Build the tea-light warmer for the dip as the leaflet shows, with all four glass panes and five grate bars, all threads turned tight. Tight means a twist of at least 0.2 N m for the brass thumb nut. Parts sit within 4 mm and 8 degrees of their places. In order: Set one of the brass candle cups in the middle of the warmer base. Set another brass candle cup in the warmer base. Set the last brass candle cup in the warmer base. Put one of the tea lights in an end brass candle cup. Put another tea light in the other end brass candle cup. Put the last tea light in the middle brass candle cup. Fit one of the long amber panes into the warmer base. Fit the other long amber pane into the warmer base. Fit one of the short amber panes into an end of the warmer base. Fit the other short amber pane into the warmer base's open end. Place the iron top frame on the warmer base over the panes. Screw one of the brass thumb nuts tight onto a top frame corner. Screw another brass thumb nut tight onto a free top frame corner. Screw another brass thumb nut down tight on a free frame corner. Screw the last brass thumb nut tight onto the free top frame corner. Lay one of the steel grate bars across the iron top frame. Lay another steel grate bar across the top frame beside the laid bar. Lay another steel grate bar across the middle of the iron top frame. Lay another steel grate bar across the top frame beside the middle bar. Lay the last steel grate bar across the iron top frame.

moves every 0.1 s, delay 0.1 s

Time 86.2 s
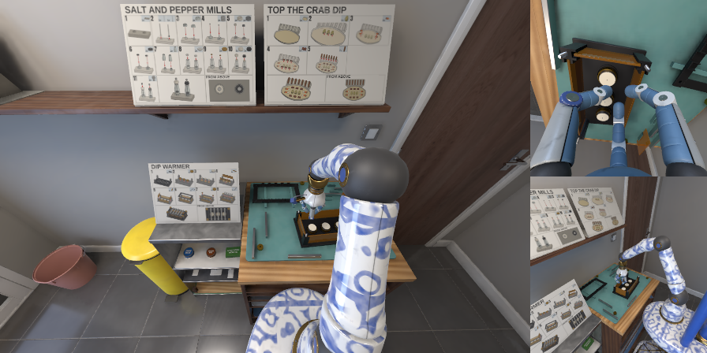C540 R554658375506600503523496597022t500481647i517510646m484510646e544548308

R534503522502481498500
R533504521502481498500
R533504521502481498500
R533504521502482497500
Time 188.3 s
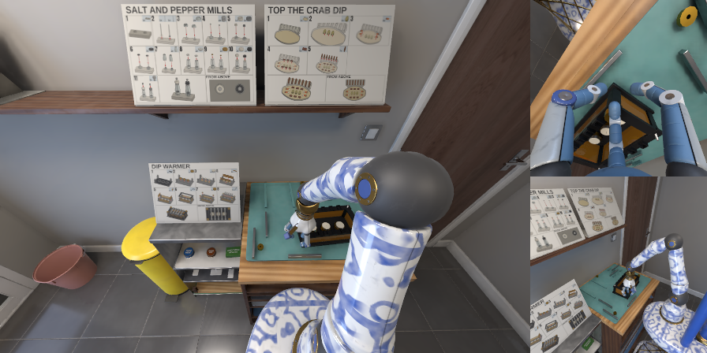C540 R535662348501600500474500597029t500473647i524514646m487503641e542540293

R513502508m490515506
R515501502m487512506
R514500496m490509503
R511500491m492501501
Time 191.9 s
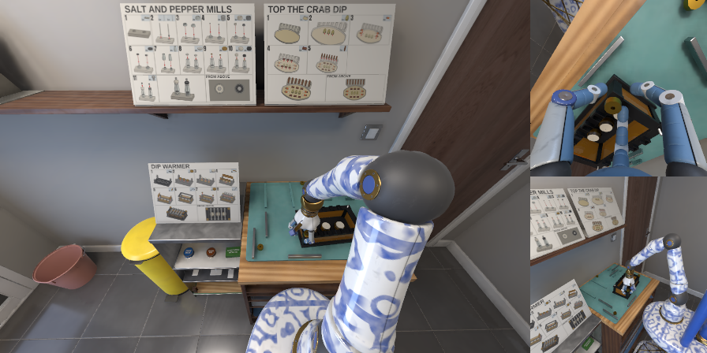C540 R540663350500600500474500596040t500473647i524514646m478521647e545541295

R507500488m496500501
R501499487m499494499
R497500486m500489499
R492500488m503484498
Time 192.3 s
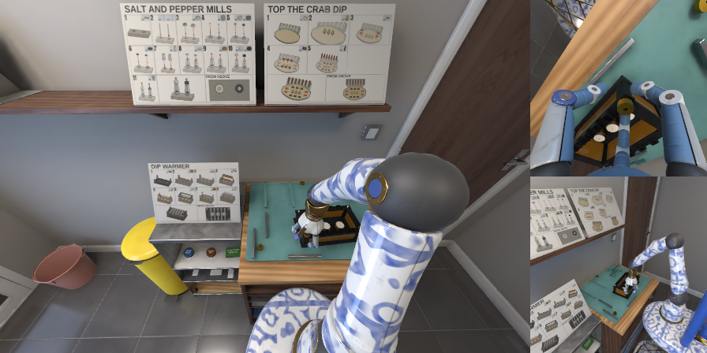C540 R542663346500600500473500596047t500473647i524514646m471527648e545540291

R487500491m508486497
R485500498m512489496
R485500504m514492496
R487500510m512498497
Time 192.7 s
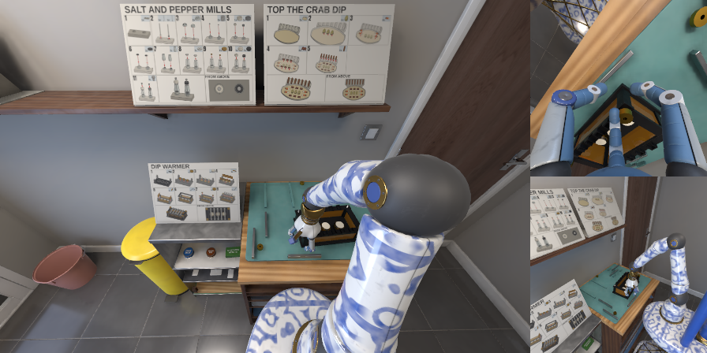C540 R537663344500600500474500597040t500472647i524514646m471504645e543539290

R490500514m511504499
R496500516m506510501
R503501516m500512503
R509502513m494513505
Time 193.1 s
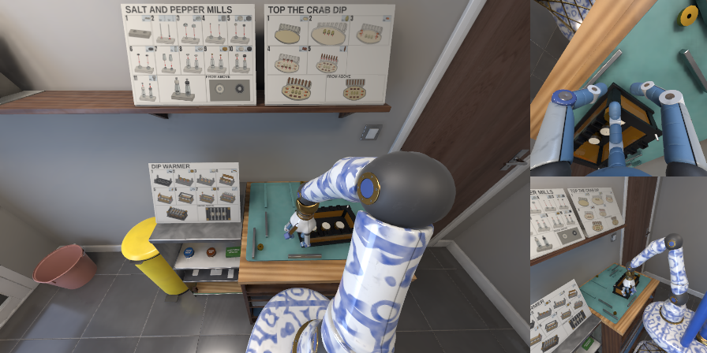C540 R535662348501600500474500597030t500472647i524514646m486503641e543540293

R513502509m490512506
R518501508m485510506
R520500508m485508505
R514500506m488502503
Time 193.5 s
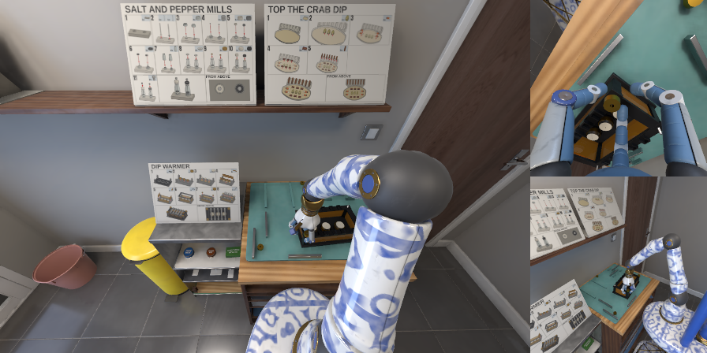C540 R541663352500600499474501596038t500473647i524514646m479518646e545542295

Rm497497500
Rm501495499
hold
R500499498m502497499
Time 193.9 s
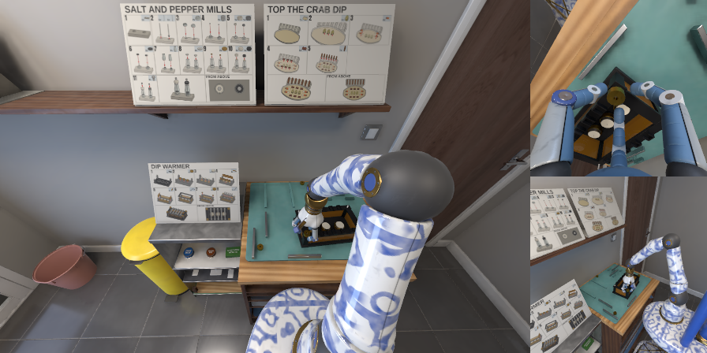C540 R543663353500600500474500596040t500473647i524514646m474515647e546542296

R499499488
R498499478m501499500
R496499478
R494500484
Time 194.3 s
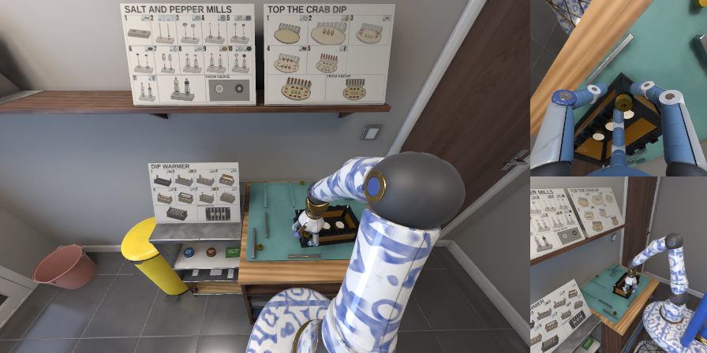C540 R543662347500600500474500597041t500473647i524514646m472515647e545540293

R490500489m504499499
R487500493m506499498
R485500498m508500498
R485500505m509501498
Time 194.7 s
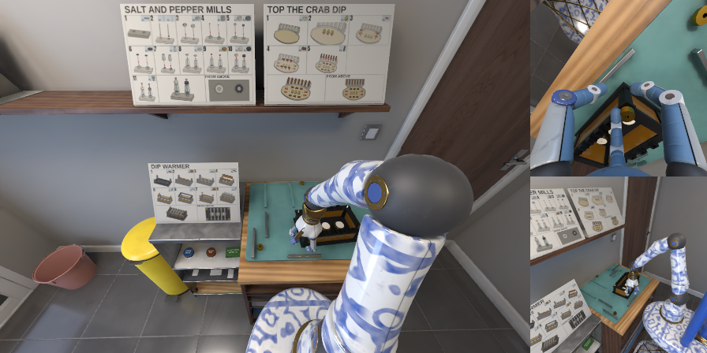C540 R539662343500600500474500597042t500473647i524514646m470511647e543539289

R487500511m510504499
R491500515m508509500
R498501516m503512502
R504501515m498511503
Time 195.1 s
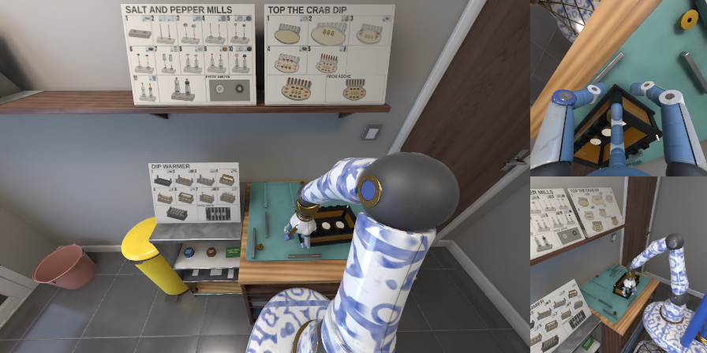C540 R535662347501600500474500597033t500472647i524514646m483508644e542540292

R509501512m494509503
R513501508m493506503
R514500502m495501501
R513500496m496500501
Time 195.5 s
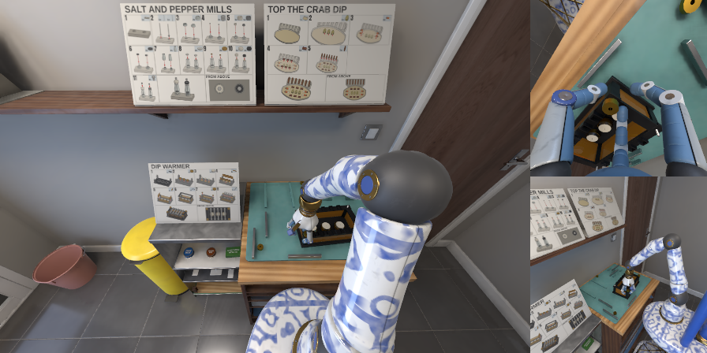C540 R539662351500600500474500596039t500473647i524514646m479519647e544541295

R510500491m498498500
R507500487m497494500
R502499486m499491499
R496499486m503492498
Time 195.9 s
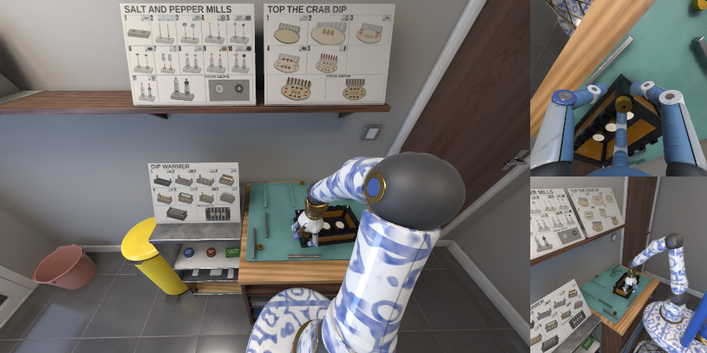C540 R542662347500600500474500596044t500473647i524514646m472521648e545540292

R490500488m505491498
R487500492m508493497
R485500498m510495497
R485500504m509497498
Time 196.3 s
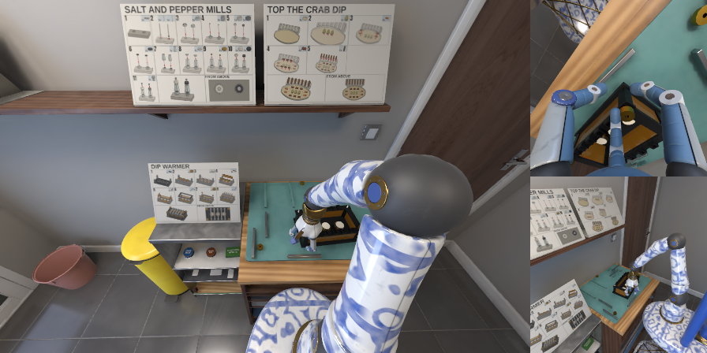C540 R539662343500600500474500597041t500472647i524514646m471509646e543539289

R487500510
R491501514m503504501
R498501516m501508502
R503501516m498512503
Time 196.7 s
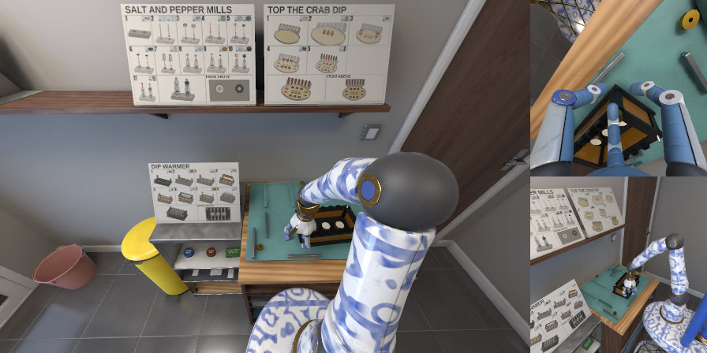C540 R535662347501600499474501597033t500472647i524514646m481500642e542540292

R508501513m493514505
R513501509m489515506
R515502504m485517507
R516502499m479516508
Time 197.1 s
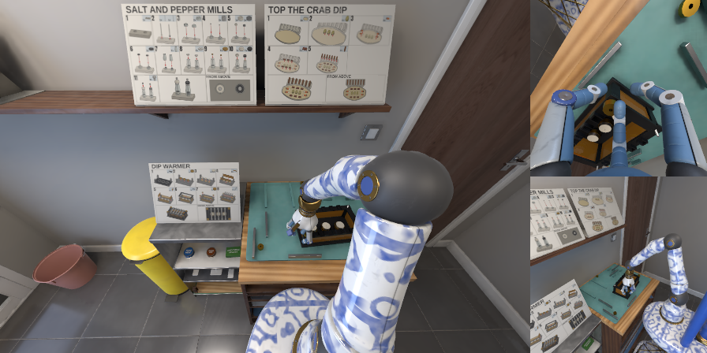C540 R538662350500600499474501596027t500473647i524514646m493508640e544541294

R514501494m473518510
R512501491m465513511
R507501489m459510511
R503501489m454506511
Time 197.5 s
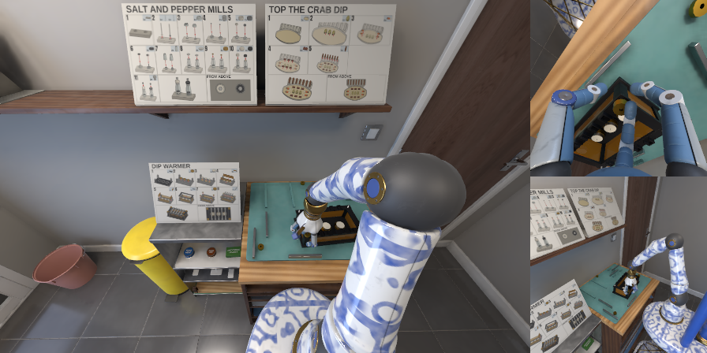C540 R541662347500600500473500596036t500473647i524514646m499523639e545540292

R499502490m451502510
R495503492m451498508
R493503497m452494506
R492504503m454491505
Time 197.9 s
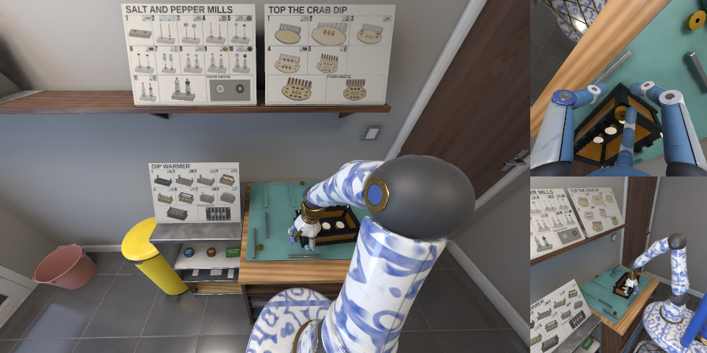C540 R538661344500600501472499596044t500473647i524514646m484532644e543539289

R494505509m458490503
R498505512m462491502
R504506514m465494501
R509506515m467497501e510507516
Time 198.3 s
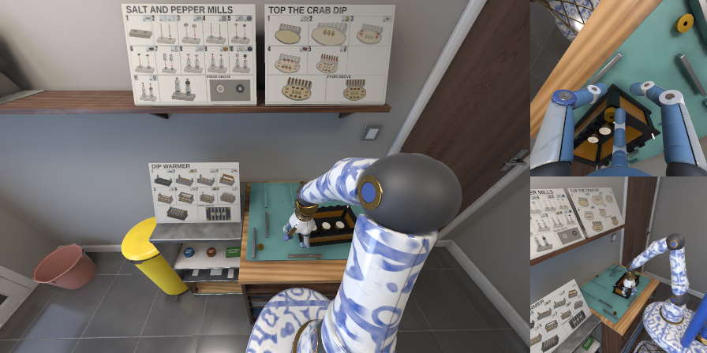C540 R534661347501600501472499596041t500472647i524514646m474516647e542539291

R514505513m466501502
R519504510m464505503
R524504510m460508504
R527504511m454510505
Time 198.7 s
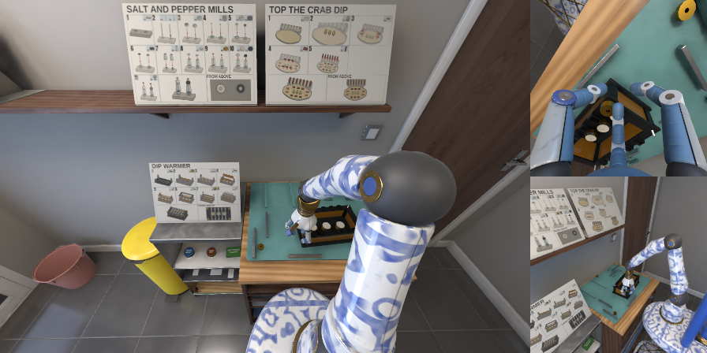C540 R538661351500600500473500596031t500472647i524514646m486508643e545541294

R523503509m448510506
Rm442511507
Rm501502499
Rm527495498
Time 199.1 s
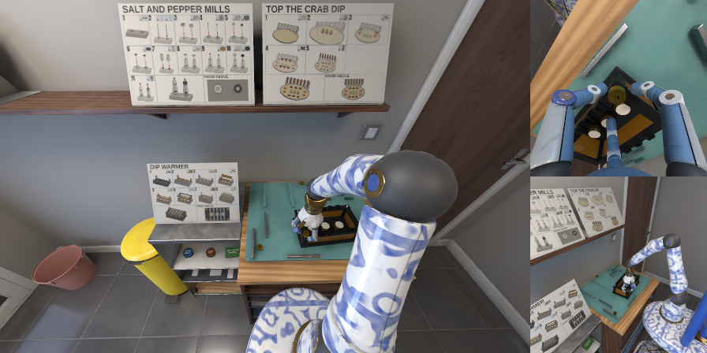C540 R543662353500600500474500596062t500473647i524514646m440518649e547542296

Rm531493498
Rm522497497
Rt500504500i497498500m507503498
R500500500t500509500i493496500m506501499
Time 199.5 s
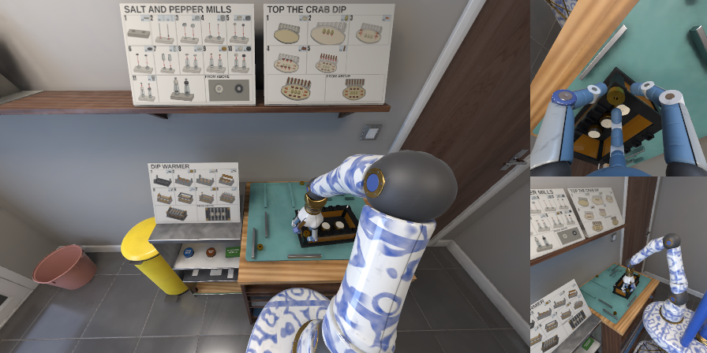C540 R543662353500600500474500596041t500472647i524514646m472513647e547542296

R501500501t500512500i490494500m508497500
Rt500503500i491494500m510494500
R500500501500501500500t500499499i495497500m510494500
R500501502500505500500t500506498i499499499m503498499
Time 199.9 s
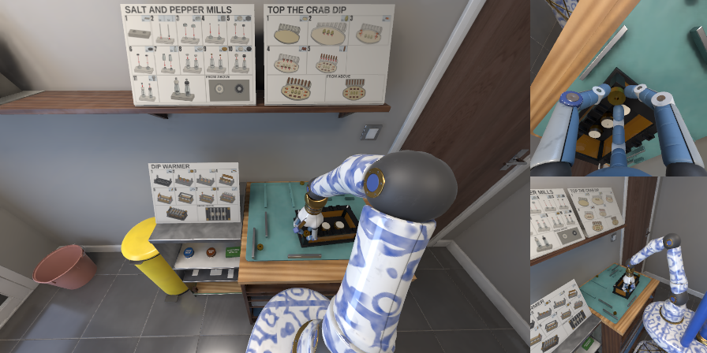C540 R543662353500600499474501597025t500477648i515508647m480511647e547542296

R500501501500510500500t500521491i484491489m515492491
R500500501500512500500t500530485i473485480m524486482
R500500502500512500500t500532482i469483475m528483478
R501499502500512500500t500533479i467481472m530481475
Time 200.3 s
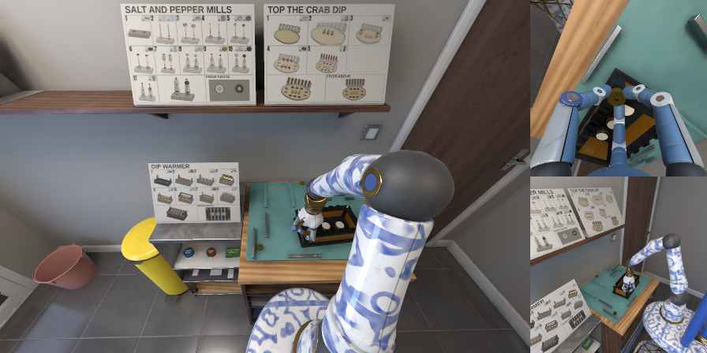C540 R543663353500600499490501599019t500480647i513506645m485510645e546542297

R501499502501512500500t500536477i464481469m532479472
R501499502501511500500t500535477i464482468m531478472
R502498502501512500500
R502498502500512500500i463484469m531477472
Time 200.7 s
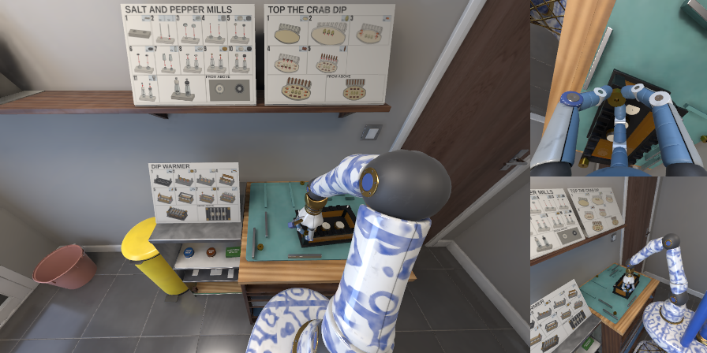C540 R543663353500600499504501600018t500481646i514504645m486511644e546542297

R502498502500512500500
R502498502501512500500t500534478i462486468m529475472
R502498502501511500500i461487468m528474473
Ri461488468m526473473
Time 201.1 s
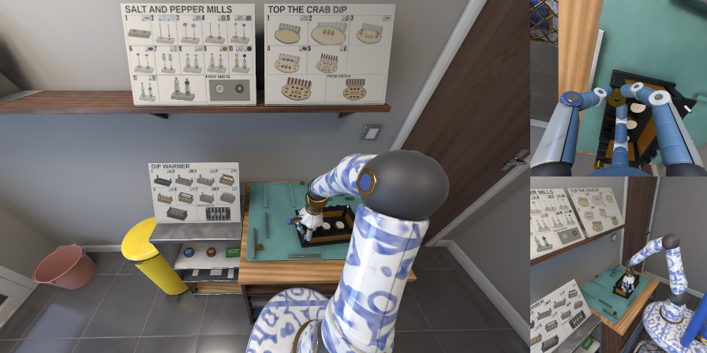C540 R544663353499600499521501598018t500482646i515503645m488513644e545542297

hold
R502498503501501499500i460490468m526471473
hold
hold
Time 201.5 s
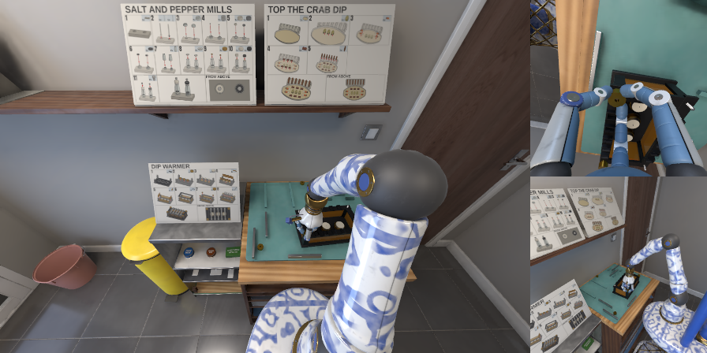C540 R544663353500600499525501597017t500482646i515503645m488513644e545542297

R502498502501506500500i459491468m525470472
R502498502501511500500
R503498502501513500500
R503498502501513500500t501534477i459493468m525468471
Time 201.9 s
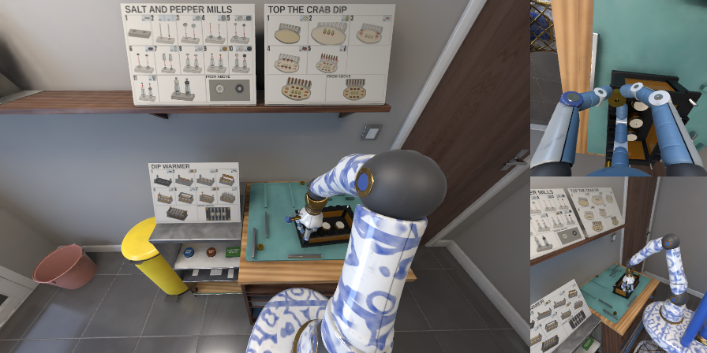C540 R543663353500600499533501594017t500482646i514502645m488513644e545542297

R503498502500514500500
R503498502500514500500
R503498502501514499500t501534478i458495469m524466471
R503498502501513499500
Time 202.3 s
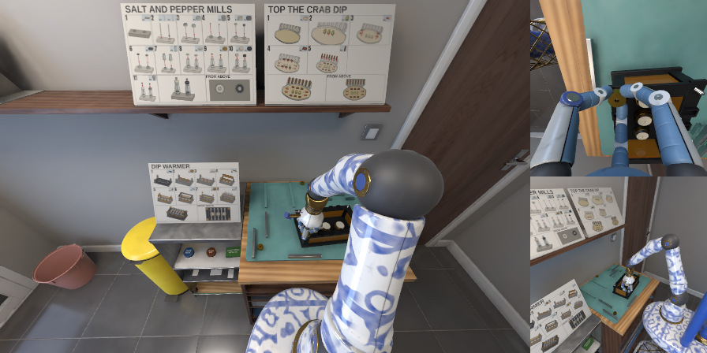C540 R544663353499600499550502587017t500482646i514502645m488513644e544542297

R503498502501509500500t501534477i458496469m524465470
Rt501534477
Rt501534477i458497469m523465471
Rt501534477m523464471
Rt501527484i464496476m520471478
Rt500510496i488497495m508491495
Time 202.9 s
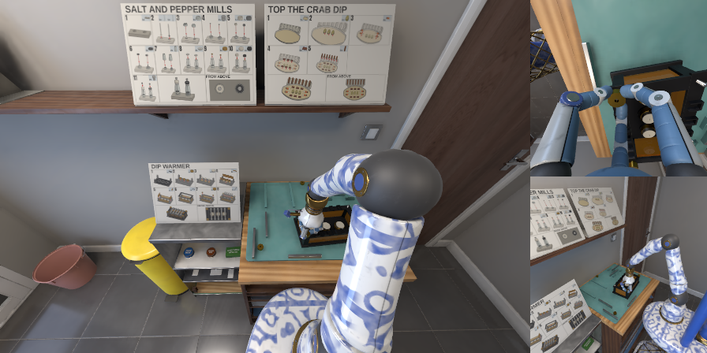C540 R544663353499600499557501582018t500481646i514503645m488513644e543542297

Rt500499500i500499500m500500501
Rt500499500i501501500m499500500
Rt500499499i500503499m498501500
Rt500500499i500503499m497501500
Rt500497499i504505500m494502501
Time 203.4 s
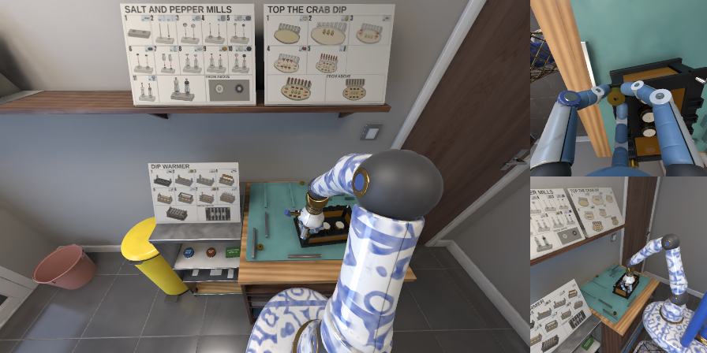C540 R544663353499600499558501582023t500477647i518503645m487514644e543542296

Ri506508501m493500501
Rt500498499i505508501m494499501
Rt500499500i502505501m496498501
R500498500m497499501
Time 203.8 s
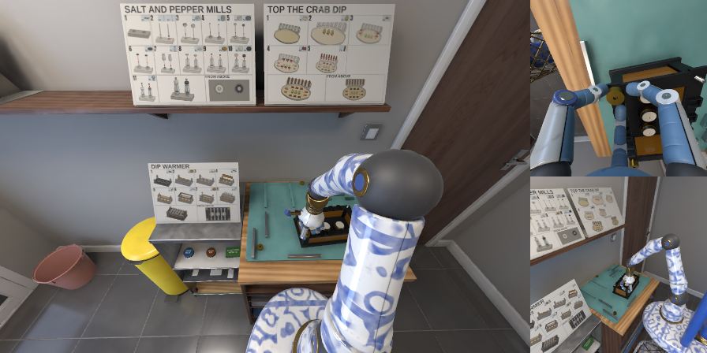C540 R544662353500600500558501581033t500474646i522510646m481514645e543542296

R500491499i500501501
R497484499
R485482498500499500500
R471486497500498500500
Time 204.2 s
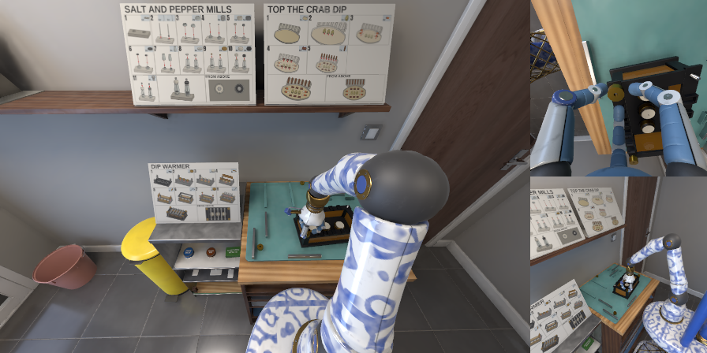C540 R544659353500600500558500581035t500474646i523513647m478513646e542541294

R461500496499497500500
R456512496499497500500
R455521496500497500500
R455524494500497500500
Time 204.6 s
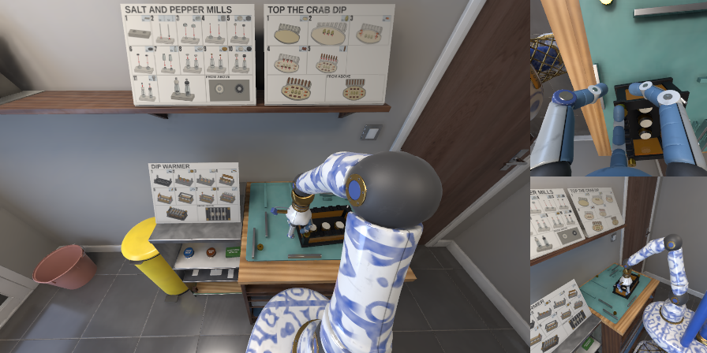C540 R529658352500600499555501583035t500474646i523513647m478513646e538540293

R456523494500497501500
R456523495500497501500
R459524496500497501500
R464523496500497501500
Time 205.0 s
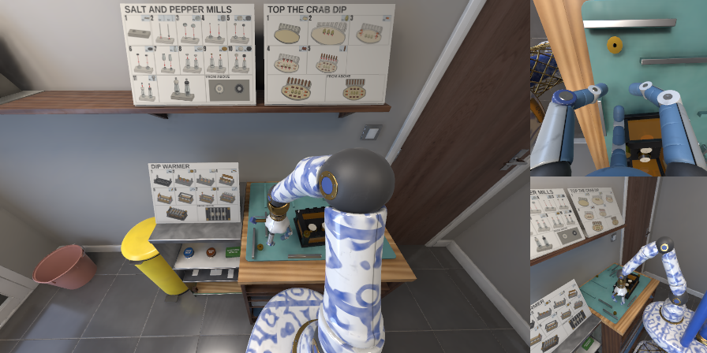C540 R510668350500600499551501586035t500474646i523513647m478513646e531544301

R474521497
R486517498
R495510499
hold
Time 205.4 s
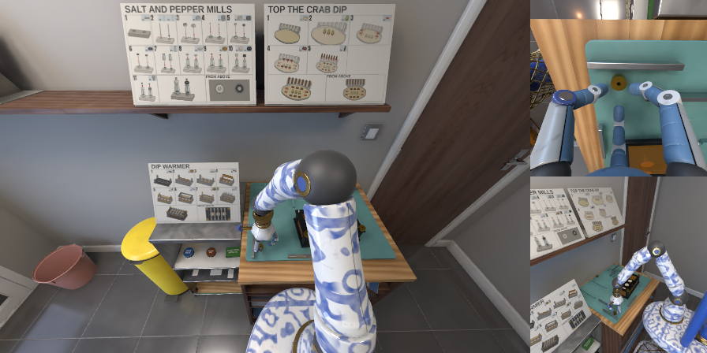C540 R499677349500600499549501587035t500474646i523513647m478513646e524549308

hold
hold
hold
R501504500501500500500t500497500i503502499m497501500
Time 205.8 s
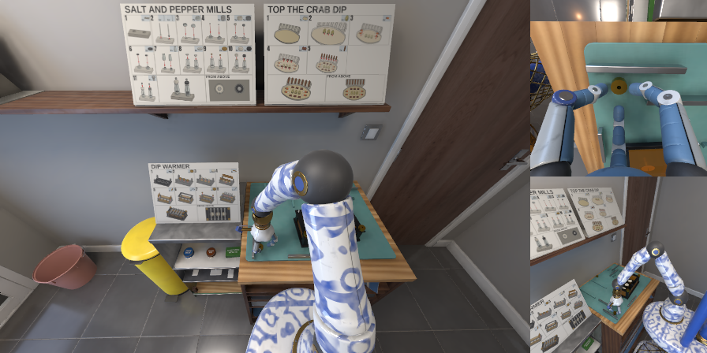C540 R498678349500600499549501587035t500474646i523513647m478513646e524550309

R501508500t500496500m496502500
R501510500501500499500i503502500
R501510500
R500506500
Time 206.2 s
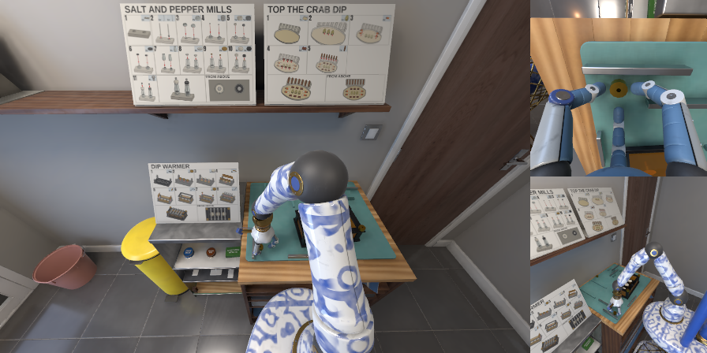C540 R499682349500600500549500587043t500470647i525514646m475515646e522551310

R500502500
hold
hold
Rt500505500i495497500m504497500
Rt500511500i490495500m509495500
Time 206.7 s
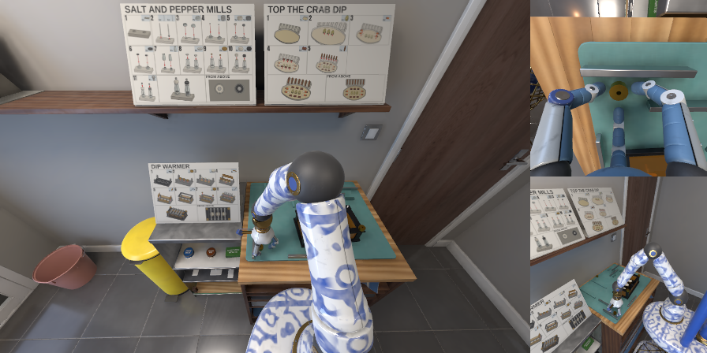C540 R499683349500600500549500587043t500470646i526515647m474515646e522552311

Rt500512500i490494500m510494500
Rt500502499i497499499m502499499
Rt500503498i494496497m504498498
Rt500505497i492494495m505497497
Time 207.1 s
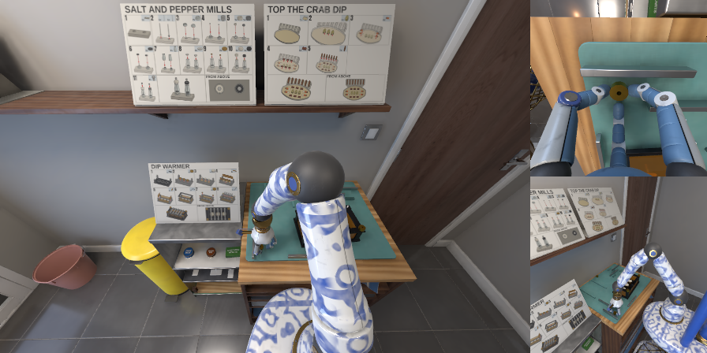C540 R499683349500600500549499587028t500477647i519512647m482511646e522552311

Ri494494497
Rt500507498i495494497m504497498
Ri496493498
hold
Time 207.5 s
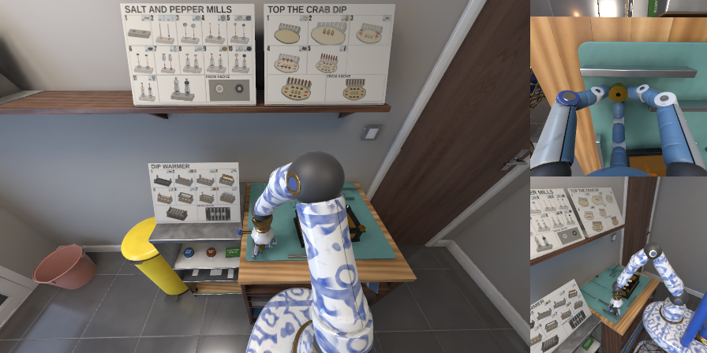C540 R499683349500600500549499587021t500478646i516512646m487507643e522552311

R502494502500499500500m501500500
R506486505500496500500
R514479512500491500500i496492497
R523477519500485500500e526494497
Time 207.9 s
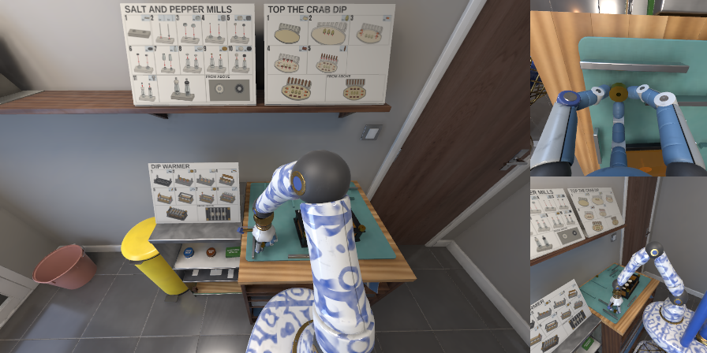C540 R500679350500600500545499589021t500479646i516512646m488507643e523550310

R529478525500482500500
R532479527500481500500
R531480527500480500500
R531480527500480500500i496491497
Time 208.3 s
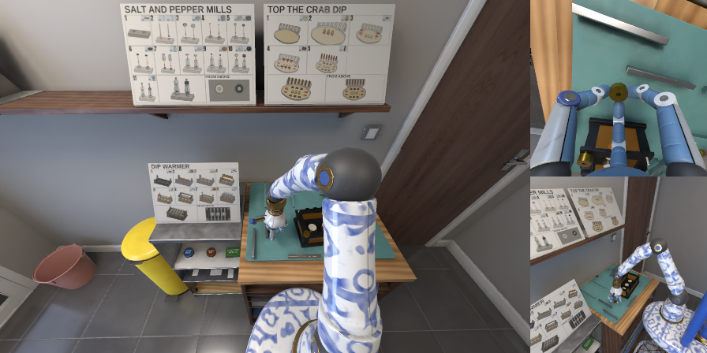C540 R513670360500600501521499598021t500479646i517512646m488507643e534548309

R532481527500480500500
R531481526500480500500
R531480526500480499500
R531481526500481499500
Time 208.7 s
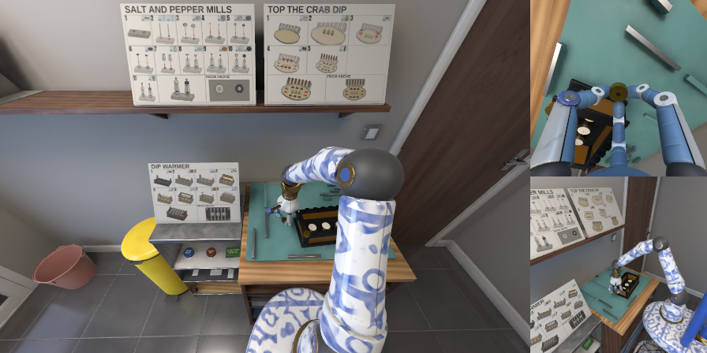C540 R526661371500600500491500600021t500478646i517511646m488507643e543549309

R530483526501481499500
R531486526501481500500
R526493522500483500500
R517505515500489500500i497491497
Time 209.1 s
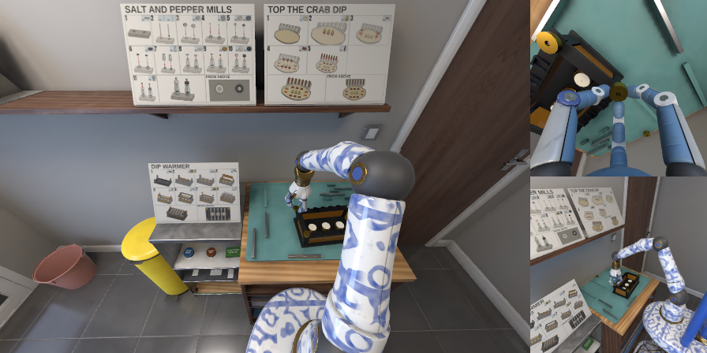C540 R539655382500600501464499593021t500478646i517511646m488507643e550552312

R509510508501494499500
R503506503
hold
hold
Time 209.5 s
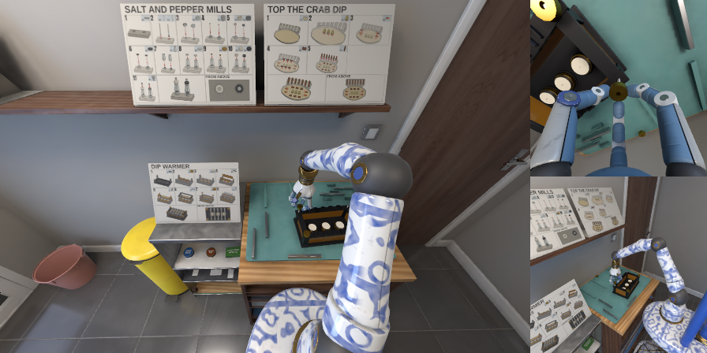C540 R542658385500600501456499590021t500478646i518510646m488507643e553555315

hold
R499503499
R499506499
R499508499
R499508500
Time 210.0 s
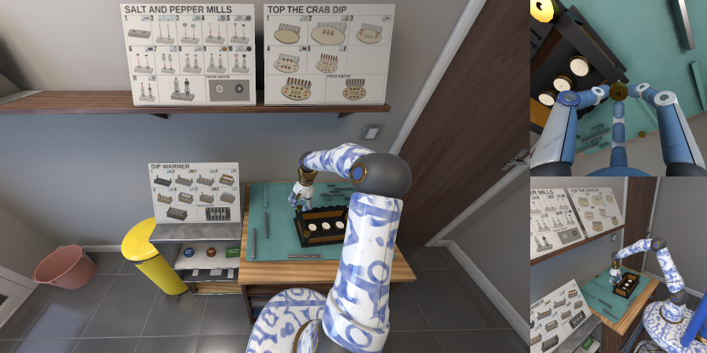C540 R542659385500600501456499590021t500478646i518510646m488507643e553555315

R500507500
R500506500
hold
hold
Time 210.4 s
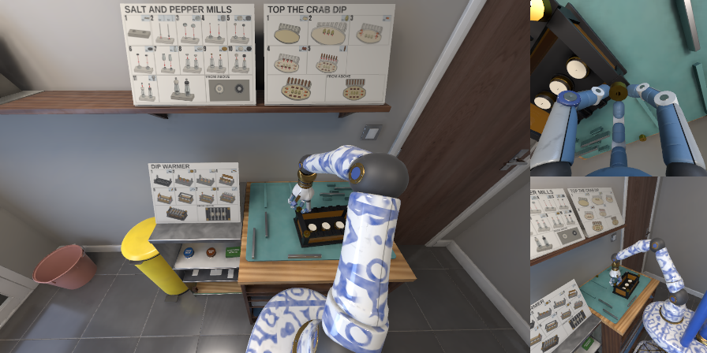C540 R542662385500600501456499590021t500478646i518510646m488507643e553556317

R500501500
hold
R499501498t500505498i497494498
R498500486499500500500t500502499i499498499
R496499475t500499500i501500500
